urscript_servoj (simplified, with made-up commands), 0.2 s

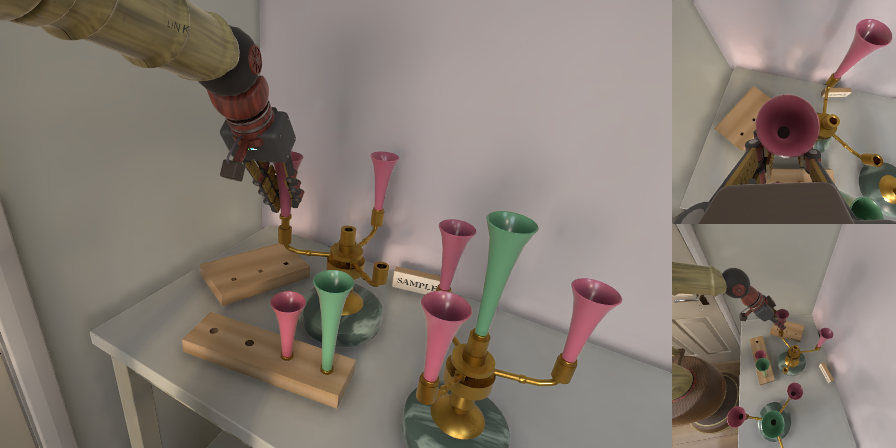R joints -15 -11 23 98 -8 39 6, 609 127 255, 52 4 -85, 22 -97 9, 24. Torso joints 33. Base. Camera 40 -288 579, 77 43 -47, 51 -86 7
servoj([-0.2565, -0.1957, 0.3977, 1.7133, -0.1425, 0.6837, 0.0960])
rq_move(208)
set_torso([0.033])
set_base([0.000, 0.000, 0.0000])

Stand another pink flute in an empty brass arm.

servoj([-0.2561, -0.1977, 0.4036, 1.7205, -0.1443, 0.6720, 0.0980])
rq_move(216)
